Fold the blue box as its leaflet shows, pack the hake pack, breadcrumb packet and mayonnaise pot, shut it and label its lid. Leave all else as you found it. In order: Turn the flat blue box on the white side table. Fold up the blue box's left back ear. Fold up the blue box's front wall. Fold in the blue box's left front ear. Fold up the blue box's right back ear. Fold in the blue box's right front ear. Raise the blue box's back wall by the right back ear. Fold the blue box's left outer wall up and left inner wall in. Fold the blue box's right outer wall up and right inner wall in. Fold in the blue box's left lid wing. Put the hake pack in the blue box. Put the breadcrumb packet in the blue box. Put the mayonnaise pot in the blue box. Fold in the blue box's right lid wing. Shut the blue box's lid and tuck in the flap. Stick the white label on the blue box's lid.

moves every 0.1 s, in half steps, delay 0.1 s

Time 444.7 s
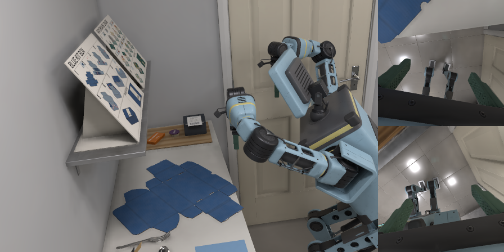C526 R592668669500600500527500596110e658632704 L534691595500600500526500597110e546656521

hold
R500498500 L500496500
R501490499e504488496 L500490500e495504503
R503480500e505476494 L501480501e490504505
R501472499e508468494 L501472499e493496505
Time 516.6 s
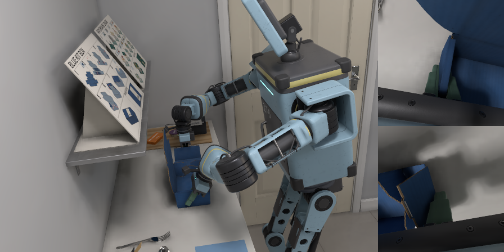C526 R475712604500600491492509599000e517664673 L474719530444583495492500600009e519643463

R506478449511500502500
R505488456506500514500e482494473
R504492469499498526520
R499482483496498531500
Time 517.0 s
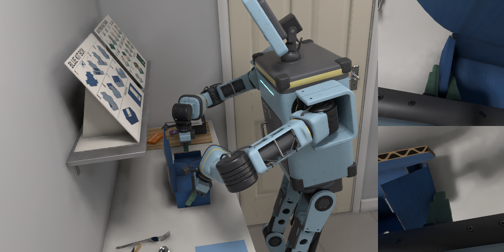C526 R476705594493600500492499600000e511662664 L474719530444583496492500600009e519643463

R494468492496500531540
R490464491496500531527
R489472485496500531533
R490490478499500531500
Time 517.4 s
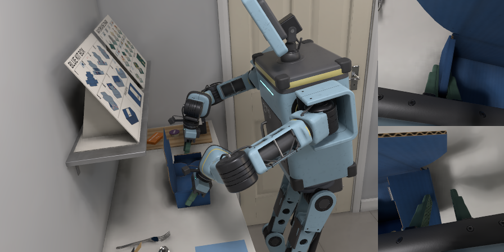C526 R475698592469595497491500600048e512661667 L474719530444583496492500600009e519643463

R491504468499500531510
R491516462498500533500
R492522464497500530500
R494528471498500517500
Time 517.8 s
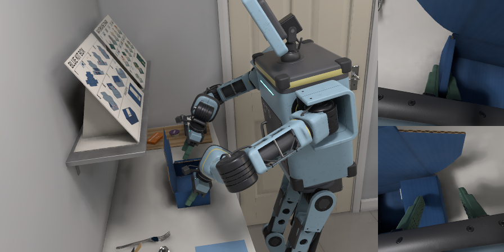C526 R473699585447585496492500600065e512666662 L474719530444583496492500600009e519643463

R493532481
R492536488
R492540491500500500494
R491540495e505508497
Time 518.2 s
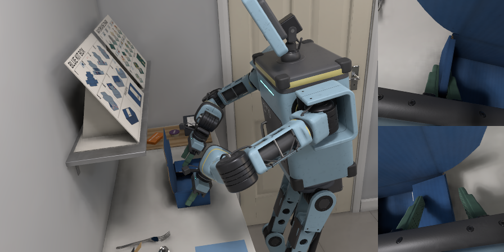C526 R472706581443582495492500600065e513670660 L474719530444583495492500600009e519643463

R491538498500500500485e504506501
R493532505
R498532511501500499484
R498524514
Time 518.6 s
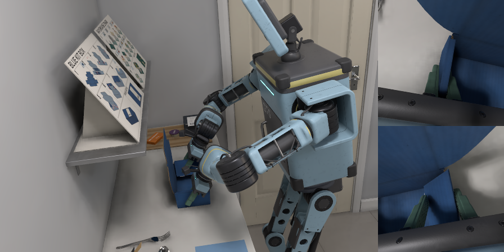C526 R471713581443582495492500600041e514671660 L474719530444583496492500600009e519643463

R497518516500500500477
R497516516
R496514513500500500490
R498520509501500499492
